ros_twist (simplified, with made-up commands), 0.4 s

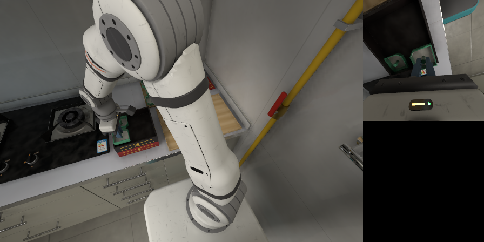R 415 252 126, 0 0 -100, -97 26 0, 11. Base. Camera -6 126 688, 57 -19 -80, -32 -95 0

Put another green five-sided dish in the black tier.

twist: {linear: {x: 0.002, y: 0.000, z: -0.026}, angular: {x: 0.00, y: 0.00, z: 0.00}}
gripper: {position: 0.006}
cmd_vel: {linear: {x: 0.000, y: 0.000}, angular: {z: 0.000}}
